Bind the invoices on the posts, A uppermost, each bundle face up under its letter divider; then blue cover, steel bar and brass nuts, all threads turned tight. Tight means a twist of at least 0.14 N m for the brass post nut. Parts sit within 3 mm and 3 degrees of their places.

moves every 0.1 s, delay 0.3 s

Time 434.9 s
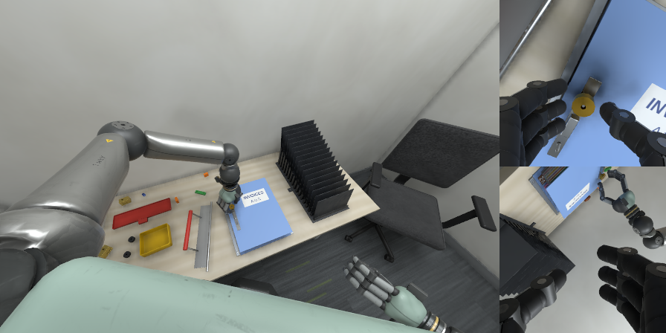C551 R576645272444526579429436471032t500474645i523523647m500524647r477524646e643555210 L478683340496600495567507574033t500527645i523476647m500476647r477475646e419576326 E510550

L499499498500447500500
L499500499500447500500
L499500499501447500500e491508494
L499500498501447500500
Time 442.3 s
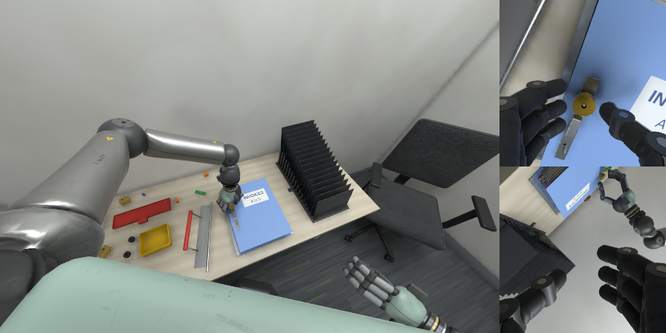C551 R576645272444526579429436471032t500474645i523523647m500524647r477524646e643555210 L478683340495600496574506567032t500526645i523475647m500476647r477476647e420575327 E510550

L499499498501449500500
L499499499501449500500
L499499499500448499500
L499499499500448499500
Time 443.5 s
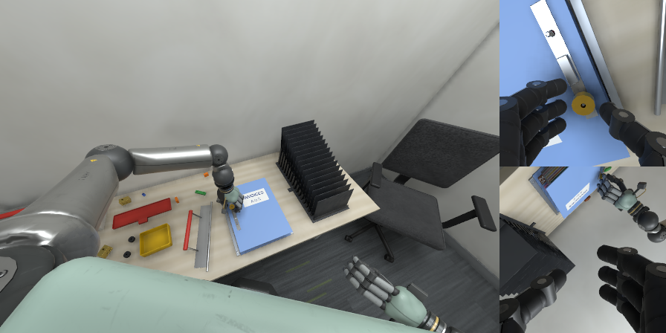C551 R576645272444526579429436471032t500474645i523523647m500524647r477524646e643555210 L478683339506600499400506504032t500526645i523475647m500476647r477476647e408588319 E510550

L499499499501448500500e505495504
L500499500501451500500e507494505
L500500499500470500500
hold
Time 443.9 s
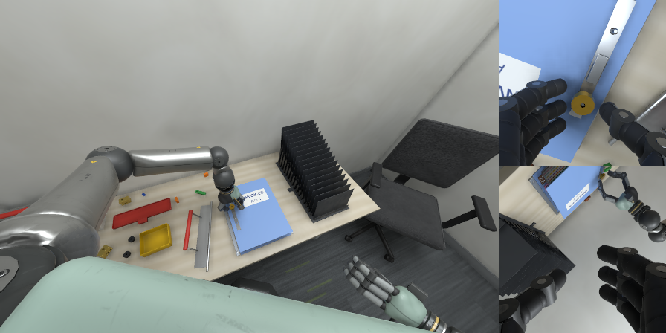C551 R576645272444526579429436471032t500474645i523523647m500524647r477524646e644555210 L478683339504600504427506432032t500526645i523475647m500476647r477476647e409588319 E510550

hold
hold
L498503499t500496500i500503500m500503500r500504500
L498505500t500495500i500507500m500505500r500506500
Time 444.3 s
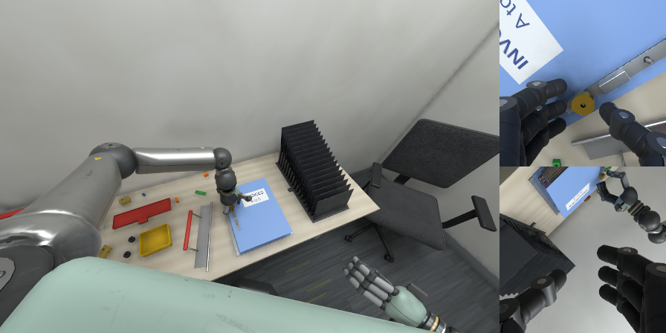C551 R576645272444526579429436471032t500474645i523523647m500524647r477524646e643555210 L478683339501600506466506406032t500526645i523475647m500476647r477476647e410587320 E510550

L498504500t500495500i500505500
Lt500495500i500505500m500505500r500506500
L499500499500502499500t500495500i500505500m500505500r500505500
L499499499500508499500t500495500m500505500
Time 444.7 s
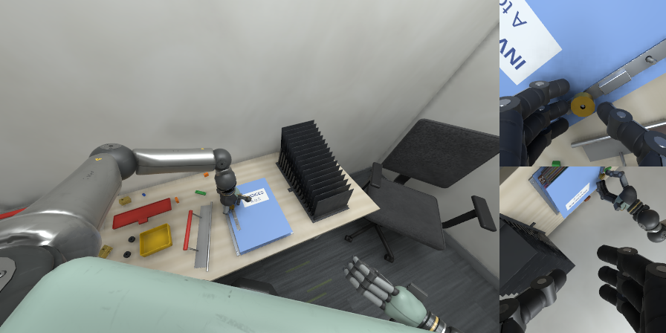C551 R576645272444526579429436471032t500474645i523523647m500524647r477524646e643555210 L478684340501600506465506406026t500523645i523479647m500479647r477480647e411587320 E510550

L499499499500526500500t500496498i500501499m500501499r500501499e500493503
L499500499500543500500t500493497i500501499m500504498r500502498
L499500500500550500500t500491496i500502498m500506497r500503498
L499499500499551500500e501489504
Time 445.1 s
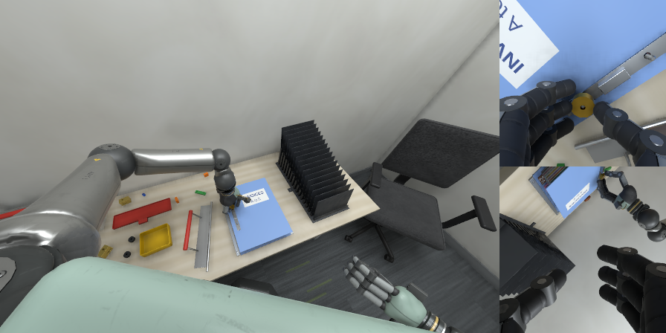C551 R576645272444526579429436471032t500474645i523523647m500524647r477524646e643555210 L478685340503600505455506411020t500520645i523484647m500482647r477485647e410587320 E510550

L499499500499551500500t500491497i500503499m500508498r500503499
L499499500500551500500i500502500r500502500
L500499500500552500500e506488506
L500499500499552500500
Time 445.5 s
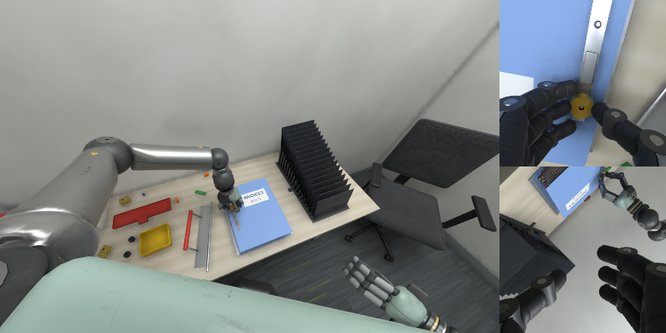C551 R576645272444526579429436471032t500474645i523523647m500524647r477524646e644555210 L478685339505600502407506465019t500517644i523486645m500481646r477488645e410583321 E510550

L500500500499551500500t500494498
L500500499499551500500t500499500i500498501m500506498r500498501e510489506
L499500499500552500500
L499500499500551500500t500498500
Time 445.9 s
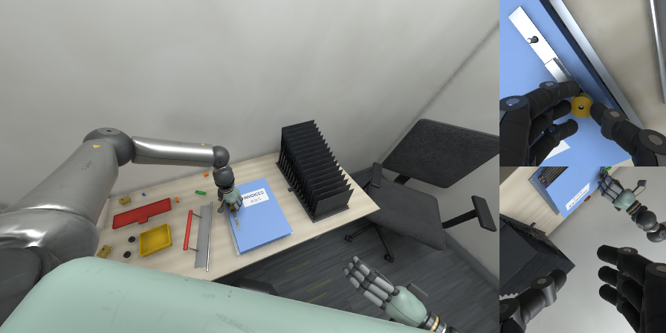C551 R576645272444526579429436471032t500474645i523523647m500524647r477524646e644555210 L478684340505600497409506541018t500516644i523488645m500481647r477489645e412578324 E510550

L499500499499551500500e515486507
L499501499499552500500
L499501499500551500500
L498500499500551500500
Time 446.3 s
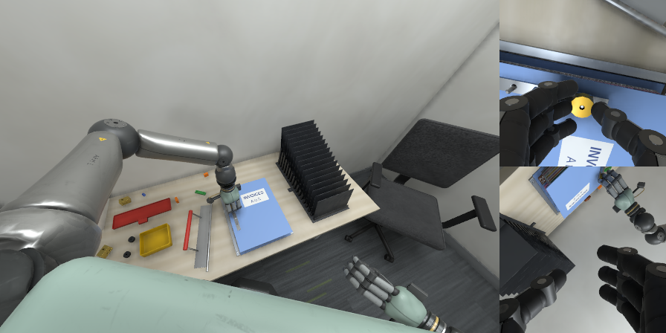C551 R576645272444526579429436471032t500474645i523523647m500524647r477524646e643555210 L478684340502600495464506593018t500518645i523486646m500482646r477487646e416573326 E510550

L498500499499551500500
L499501499499551500500e512496503
L499501499500551500500t500495499m500503500e509498502
L499501498500551500500e503502500
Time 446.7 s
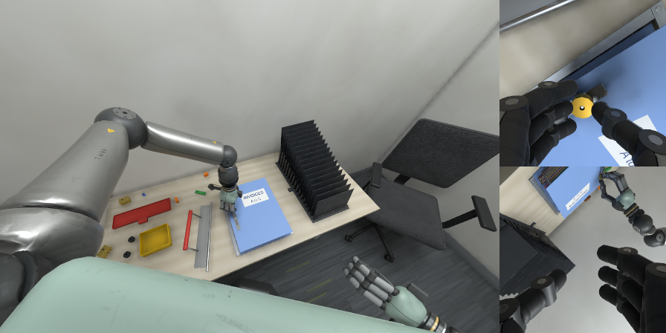C551 R576645272444526579429436471032t500474645i523523647m500524647r477524646e643555210 L478684340498600495540506591017t500518645i523486646m500483646r477487646e423567329 E510550

L498501498500551500500
L498501497499551500500e501502500
L498501497499552501500e497506499
L497501497500552500500t500495498
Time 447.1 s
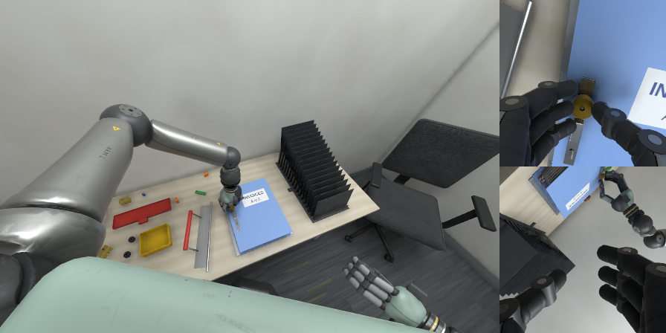C551 R576646272444526579429436471032t500474645i523523647m500524647r477524646e643556210 L478685340494600498593506537016t500518645i523486646m500484646r477487646e426566330 E510550

L496502497500551500500e496502499
L496501498500548501500e496503499
L496501498499530501500e497504499
Le500502500
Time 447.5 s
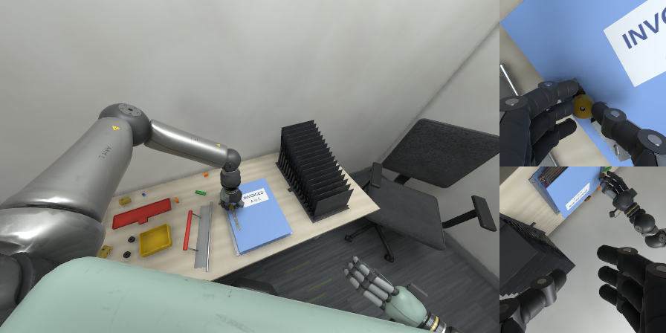C551 R576645272444526579429436471032t500474645i523523647m500524647r477524646e643555210 L479684340495600503592506461016t500518645i523486646m500484646r477487646e426566330 E510550

L496502499500501500500
hold
Lt500496499m500501500
Lt500500499i500497500m500498500r500497500
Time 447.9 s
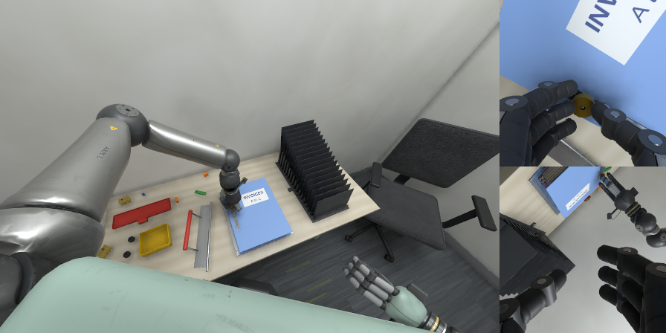C551 R576645272444526579429436471032t500474645i523523647m500524647r477524646e643555210 L479683340495600504572506431015t500517644i523486646m500484646r477487646e425566330 E510550

Lt500506500i500491501m500493500r500490501
Lt500511501i500488501m500489501r500487501
Lt500511501m500490501r500489501
Lt500509500i500494500
Lt500508501r500497500
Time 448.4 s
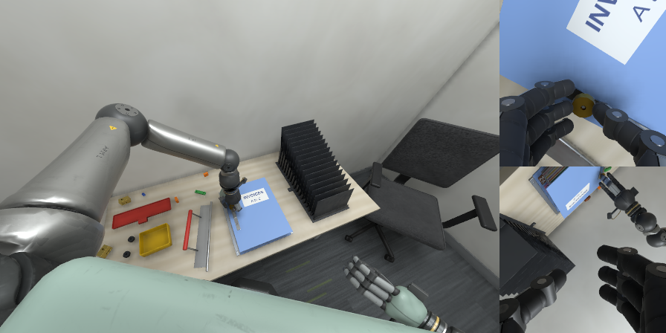C551 R576645272444526579429436471032t500474645i523523647m500524647r477524646e643555210 L478684340495600504572506430022t500520644i523481646m500481646r477482646e424565329 E510550

Lt500508501m500499500
Lt500508501
L500498498
L500496497t500509501
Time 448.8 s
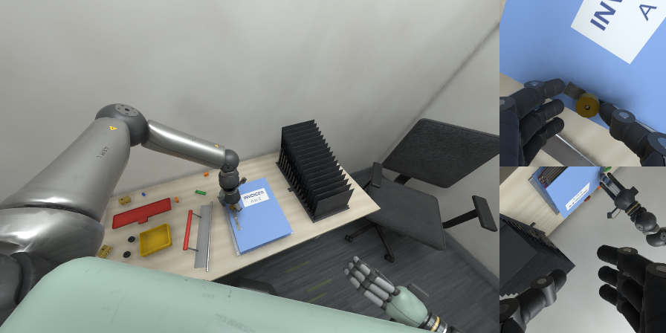C551 R576645272444526579429436471032t500474645i523523647m500524647r477524646e643555210 L478684340495600504572506431035t500526644i523473646m500473647r477473647e425566329 E510550

L499491497500496500500
L497485498500491500500t500501501
L492481494500481499500t500496500
L485480490500471499500
L476484484500465499500
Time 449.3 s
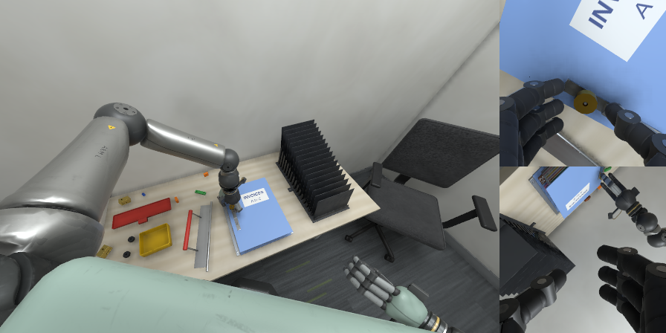C551 R576645272444526579429436471032t500474645i523523647m500524647r477524646e643555210 L478682339495600504573506432042t500533645i523473646m500473647r477473647e424565329 E510550

L468489478500462499500
L461495472500462500500
L457498469501464500500t500499500
L455500468501464500500e455502475
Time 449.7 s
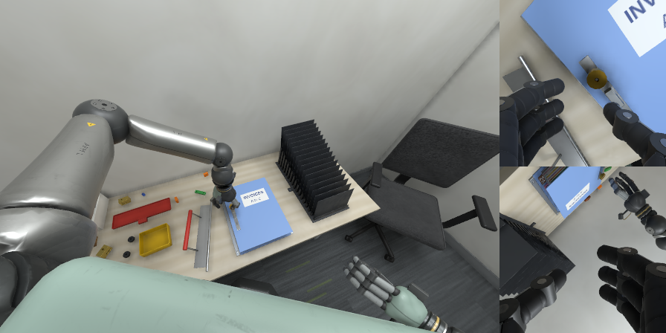C551 R576645272444526579429436471032t500474645i523523647m500524647r477524646e643555210 L472674335495600502594505466039t500530645i523473646m500473647r477473647e414562327 E510550

L455500467500464499500e455500470
L456500468500464499500
L455500468500464500500
L455499468500465500500
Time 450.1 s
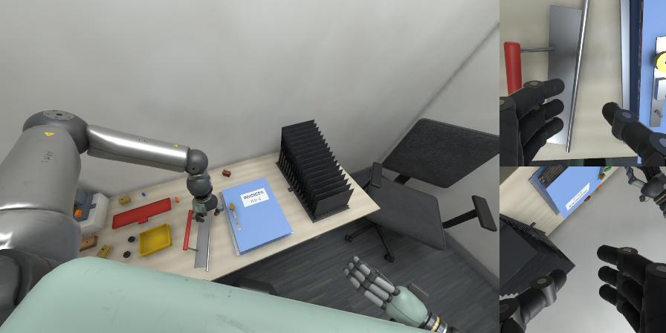C551 R576645272444526579429436471032t500474645i523523647m500524647r477524646e644555210 L454673322495600500597505522038t500529645i523473646m500473647r477473647e395564318 E510550

L455499468500465500500
L456500467500464500500
L456500467501464500500
L456499468501465500500
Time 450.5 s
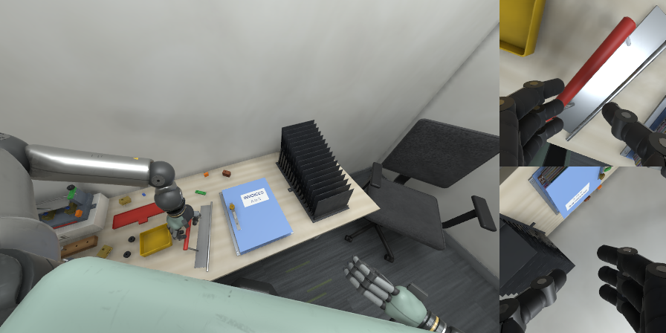C551 R576645272444526579429436471032t500474645i523523647m500524647r477524646e644555210 L434673309497600498572504569038t500529645i523473646m500473647r477473647e375564299 E510550

L456499468500465500500
L456500468500465500500
L455500468501464501500
L455499467501464501500
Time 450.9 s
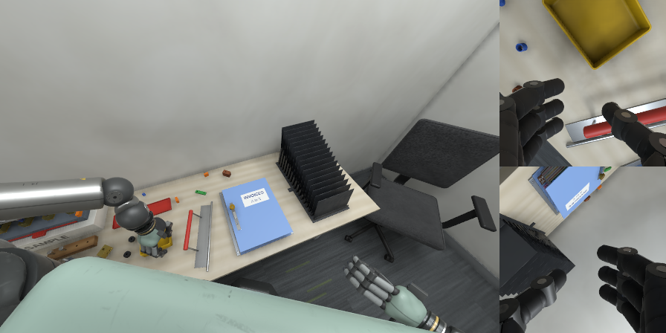C551 R577645272444526579429436471032t500474645i523523647m500524647r477524646e644555210 L415673295499600497525503597038t500529645i523473646m500473647r477473647e359563270 E510550

L456499468501465501500
L456500468500465501500
L456500468500465500500e514490444
L456499469501465501500e516494449
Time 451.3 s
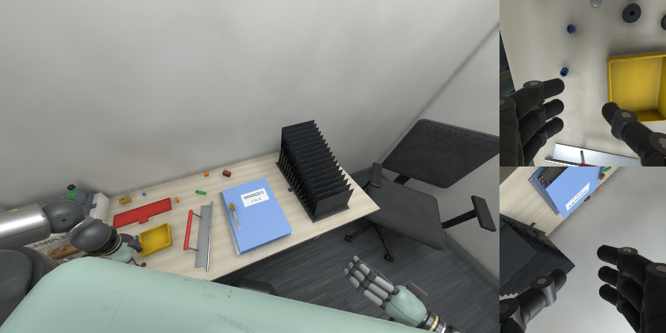C551 R577645272444526579429436471032t500474645i523523647m500524647r477524646e644555210 L395673282500600498470502595038t500529645i523473646m500473647r477473647e355558238 E510550

L457499469501464501500e517495457
L457500468500464501500e516496465
L457500469500465501500
L458502470501466501500
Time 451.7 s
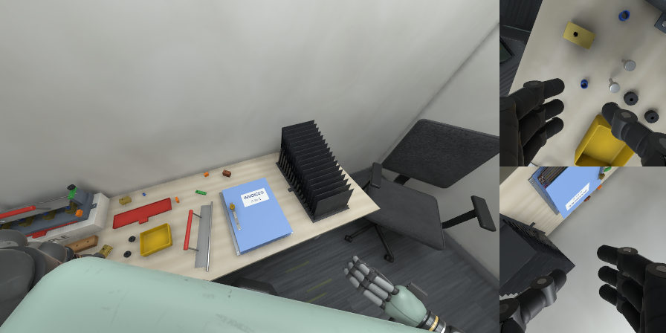C551 R577645272444526579429436471032t500474645i523523647m500524647r477524646e644555210 L376673268501600499425501566038t500529645i523473646m500473647r477473647e361554214 E510550

L460505472501468501500e511504481
L466513476500473501500e506511489
L474522481500478501500e501518497
Re500500499 L479527486500482501500e500521500
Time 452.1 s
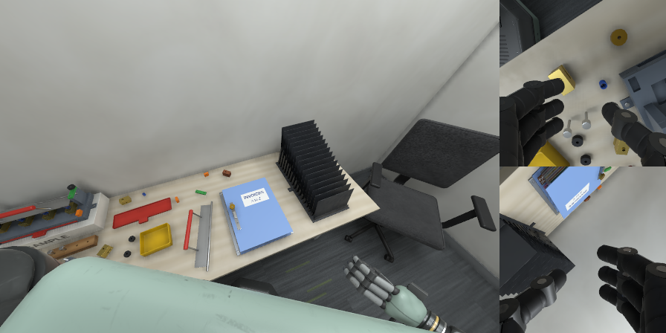C551 R577645272444526579429436471032t500474645i523523647m500524647r477524646e644555211 L357674254501600500402501518038t500529645i523473646m500473647r477473647e367552201 E510550

L483527489500486501500e498521504
L489522493500490501500e499516503
L493514495499494500500e499513503
L497506497499497500500e500506501
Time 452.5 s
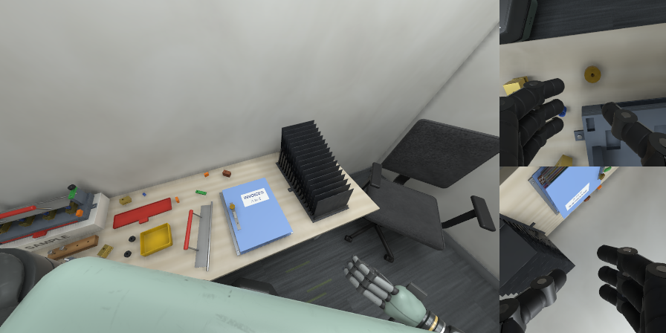C551 R577645272444526579429436471032t500474645i523523647m500524647r477524646e644555211 L344683245500600500402500481038t500529645i523473646m500473647r477473647e369560198 E510550

Le500500500
hold
hold
hold
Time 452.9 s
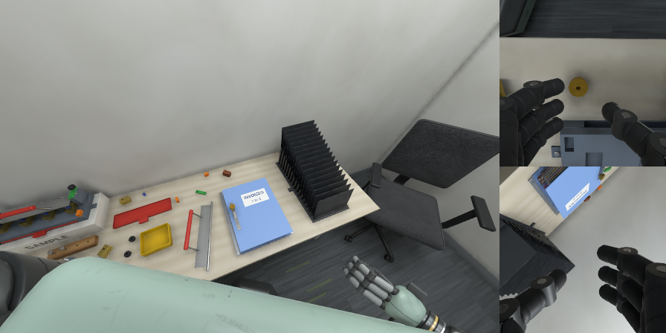C551 R577645272444526579429436471032t500474645i523523647m500524647r477524646e644555210 L340690243500600500404500471038t500529645i523473646m500473647r477473647e368565199 E510550

hold
hold
hold
L501500501
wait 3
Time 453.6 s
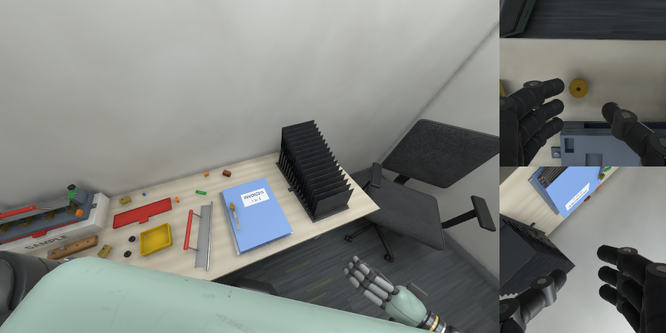C551 R577645272444526579429436471032t500474645i523523647m500524647r477524646e644555210 L340690243500600500404500471038t500529645i523473646m500473647r477473647e368565199 E510550

L501503500501497499500t500499500i500501500m500501500r500501500
L502508499502492498500
L503513499502488496500
L503515499502487495500
L502515499501490497500
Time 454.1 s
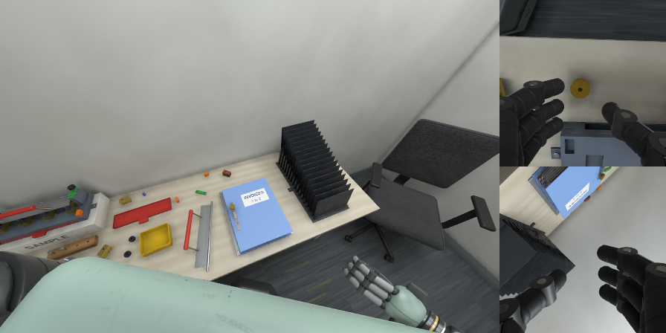C551 R577645272444526579429436471032t500474645i523523647m500524647r477524646e644555210 L341691243501600501405501468038t500529645i523473646m500473647r477473647e368565199 E510550

L501513499501495499500
L500509500
L500505499
L500502500
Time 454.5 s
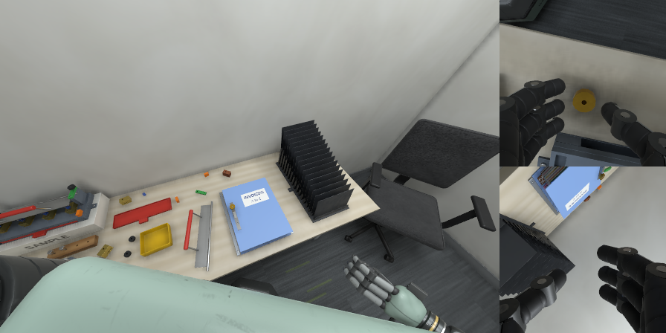C551 R577645272444526579429436471032t500474645i523523647m500524647r477524646e644555211 L342697243506600504412507453037t500528645i523474646m500474647r477474647e369571199 E510550

hold
L501500500
hold
hold
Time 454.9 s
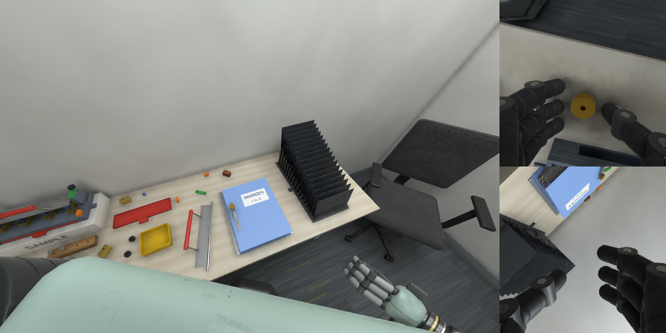C551 R577645272444526579429436471032t500474645i523523647m500524647r477524646e644555210 L342700242506600504412508453037t500528645i523474646m500474647r477474647e369573200 E510550

Lt500498500i500501500m500502500r500502500
Lt500495500i500505500m500506500r500506500
Lt500491500i500508500m500509500r500509500
Lt500489500i500510500m500506500r500506500
Lt500495500i500505500m500506500r500506500
Lt500501500i500505500m500501500r500504500
Lt500497498i500500499m500504498r500502499
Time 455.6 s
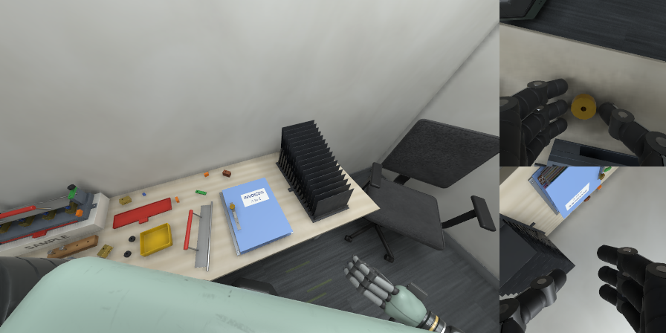C551 R577645272444526579429436471032t500474645i523523647m500524647r477524646e644555210 L342700242506600504412508453028t500524645i523478646m500479647r477479647e369573200 E510550

Lt500492497i500502499m500506498r500503499
Lt500487496i500503499m500507498r500504498
Lt500489496
Lt500490497m500510497
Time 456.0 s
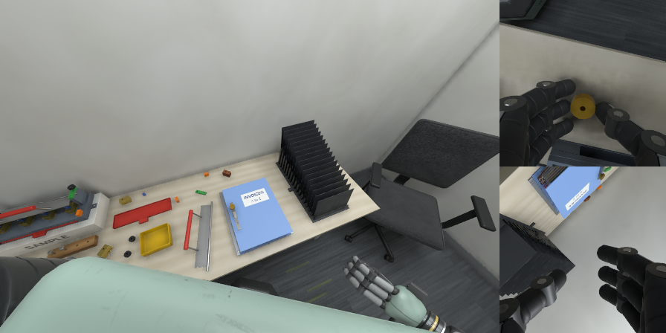C551 R577645272444526579429436471032t500474645i523523647m500524647r477524646e644555210 L342700242506600504412508453023t500521645i523484646m500480647r477484647e369573200 E510550

Li500502499m500512496r500502499
Lt500494498i500501500r500501500
Lt500498500i500498501m500510497r500498501
Lm500509497
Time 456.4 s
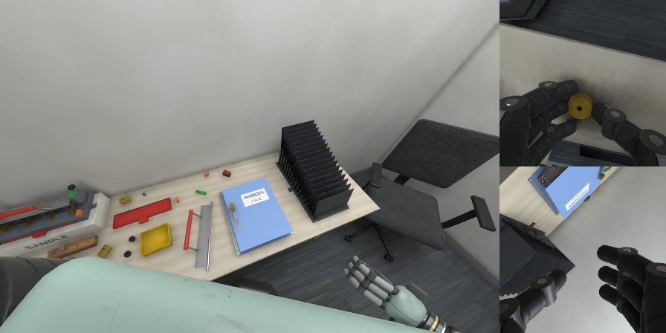C551 R577645272444526579429436471032t500474645i523523647m500524647r477524646e644555210 L342700242506600504412508453021t500517644i523487645m500478648r477488645e369573200 E510550

hold
L500498500m500508498
L500494500500499500500
L502485501
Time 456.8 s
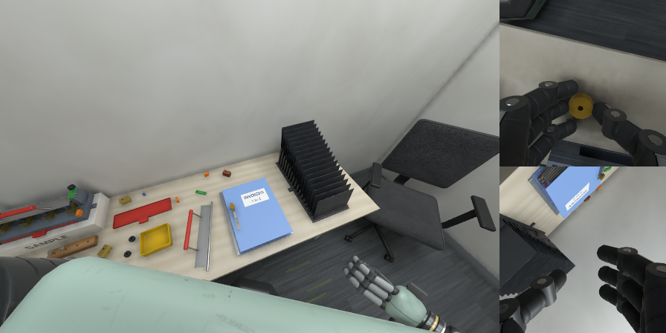C551 R577645272444526579429436471032t500474645i523523647m500524647r477524646e644555210 L342700242506600504412508453021t500518645i523486646m500479647r477487645e369573200 E510550

L505475502500497499500e504487490
L509465505500495499500e506483487
L513458509500493500500e505471488
L520458512500492500500t500494498m500508498e498459497
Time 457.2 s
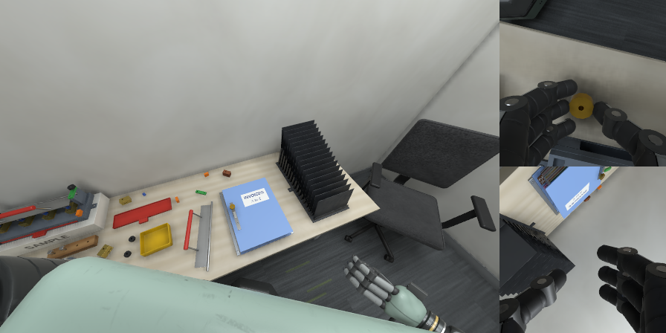C551 R577645272444526579429436471032t500474645i523523647m500524647r477524646e644555210 L342697243506600504413508452021t500519645i523485646m500479647r477486646e370571199 E510550

L526464515500492499500t500493497i500501499m500509497r500501499e496456506
L532477521500493499500t500492497e492461514
L538488524501494499500t500492497i500502499m500510497r500502499e492478517
L542495526501494499500t500491497m500511497
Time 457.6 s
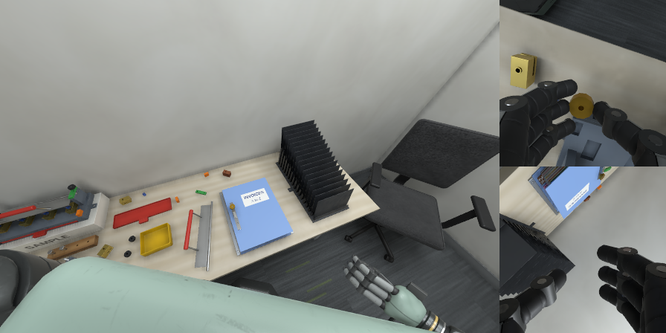C551 R577645272444526579429436471032t500474645i523523647m500524647r477524646e644556211 L348680246506600505418508443021t500519645i523485646m500480647r477486646e371559195 E510550

L544499527501494499500
L545499527500495499500t500495498i500499500m500510497r500500501
L544500527500495500500t500498499i500498501m500509497r500498501e489515518
L544500528501495500500
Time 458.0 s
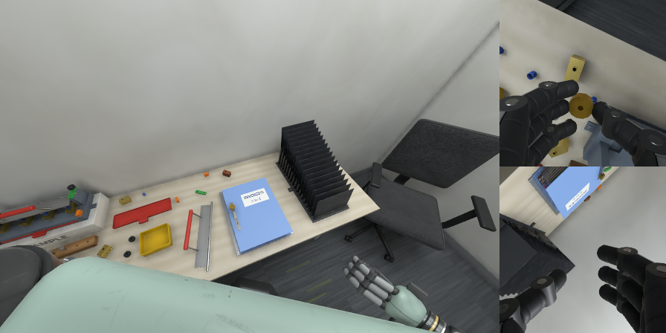C551 R577645272444526579429436471032t500474645i523523647m500524647r477524646e644555210 L364673256507600506424509436021t500518645i523487645m500479647r477488645e368548200 E510550

L544500527501495499500
L544500527500494499500t500496499m500508498
L543499527500494499500e484515545
L544499527500495500500e485511559
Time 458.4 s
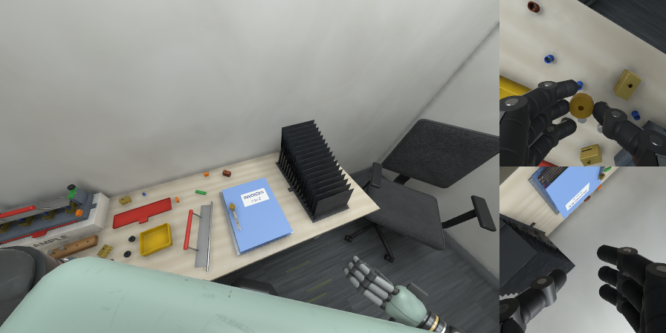C551 R577645272444526579429436471032t500474645i523523647m500524647r477524646e644555210 L384673268507600507429509430021t500519645i523486646m500480647r477487645e363553208 E510550

L543499527500495500500e488503574
L543499528501494499500t500495498e494499583
L546502527501494499500t500493498r500501500e503509581
L547500526500494499500t500495498r500500501e512518577
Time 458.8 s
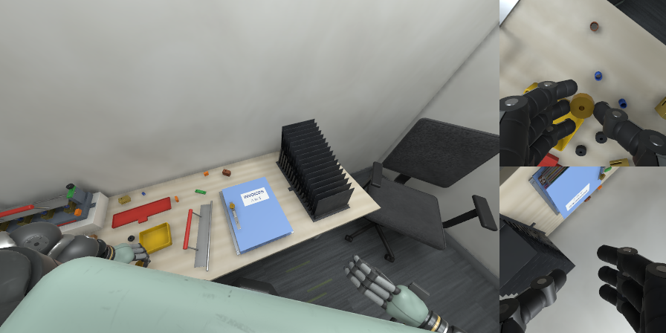C551 R577644272444526579429436471032t500474645i523523647m500524647r477524646e644554211 L404672280507600507436510424021t500519645i523485646m500480647r477486646e356559229 E510550

L545498529501494500500t500494498r500501500
L544500526501495500500t500496499r500499500
L544499526501495499500
L545499527500494499500
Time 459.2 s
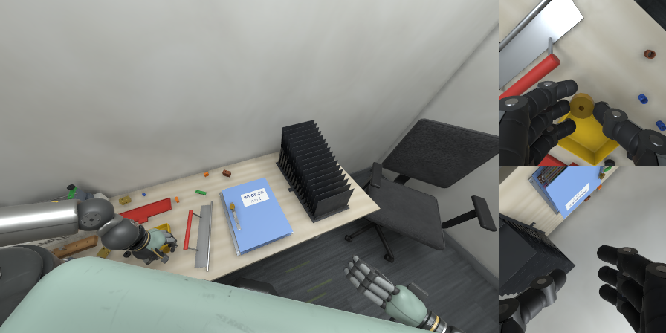C551 R577645272444526579429436471032t500474645i523523647m500524647r477524646e644555210 L423673292507599508443511419021t500519645i523485646m500480647r477487646e357563264 E510550

L545500527500494500500e545508561
L544500526501494500500e548504554
L543500526501494500500e546506543
L543502525501495499500e545507535
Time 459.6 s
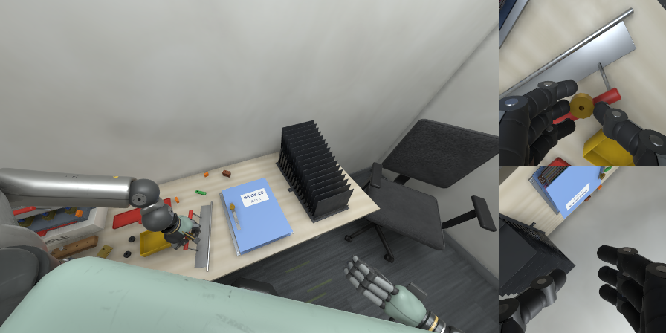C551 R577645272444526579429436471032t500474645i523523647m500524647r477524646e644555210 L443673303507599509449511414021t500519645i523485646m500480647r477486646e371569294 E510550

L539505522501495499500
L533509519501494500500
L527512516500494500500
L519511511500496499500
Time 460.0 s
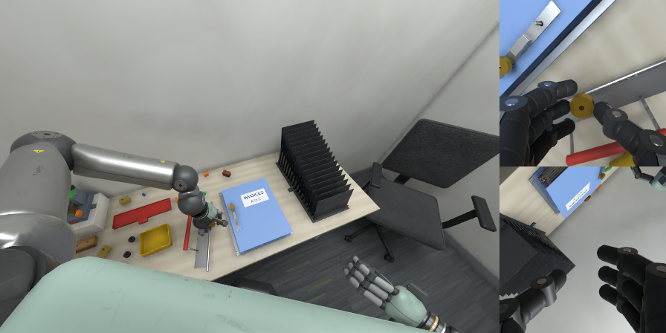C551 R576645272444526579429436471032t500474645i523523647m500524647r477524646e643555210 L462674315506599510457512411021t500519645i523485646m500480647r477486646e391572314 E510550

L511507506501497499500
L504503502
hold
hold
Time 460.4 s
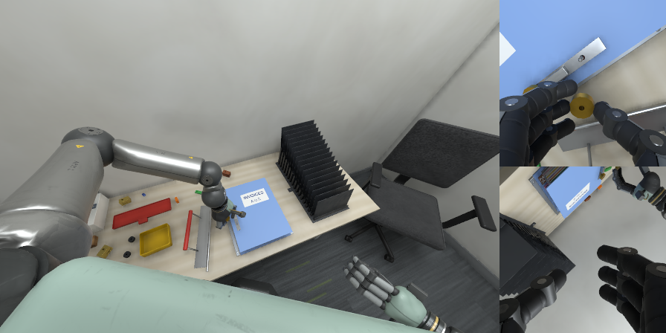C551 R576645272444526579429436471032t500474645i523523647m500524647r477524646e643555210 L475679322505599511464512407021t500519645i523485646m500480647r477486646e405576321 E510550

hold
hold
hold
hold
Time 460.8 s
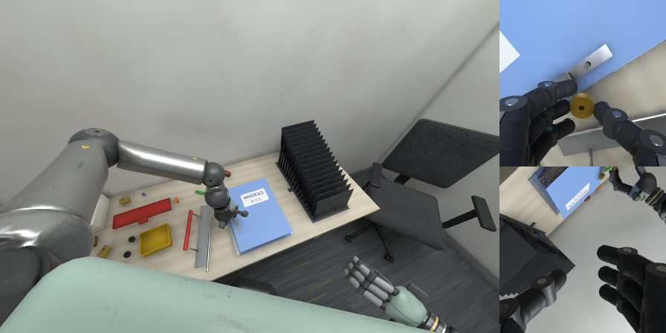C551 R576645272444526579429436471032t500474645i523523647m500524647r477524646e643555210 L476680323505599512466513407021t500519645i523485646m500480647r477486646e406577322 E510550

L498499499
hold
L498499499
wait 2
L504500498499500500500
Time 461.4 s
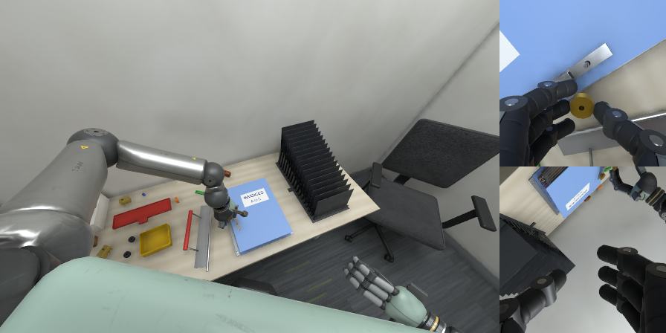C551 R576645272444526579429436471032t500474645i523523647m500524647r477524646e643555210 L476679323505599512466513407021t500519645i523485646m500480647r477486646e406577322 E510550

L509501496
L514502495498500501500
L518503494498500501500e524502509
L516503494498500501500
L511503495
